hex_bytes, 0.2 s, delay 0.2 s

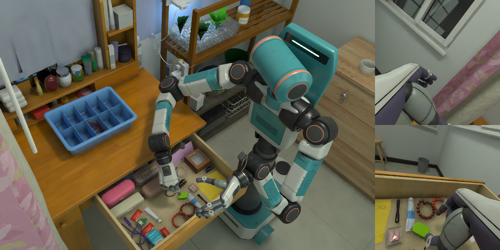R 66 1276 779, 34 94 4, 11 0 -99, 24, tips 15 18 122, 15 77 123, 6 36 87, -8 31 78, -18 32 70. L 123 998 580, -97 26 4, 3 -4 100, 93, tips 15 10 122, 21 -103 119, 4 -105 123, -13 -106 119, -28 -102 98. Camera 1994, 6 75 66, 100 -8 0

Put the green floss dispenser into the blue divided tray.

82B8148FC800800800BF1800800800800800800800800800800800800800800800800801800800800800000800800800800800800800800800800800800800800800
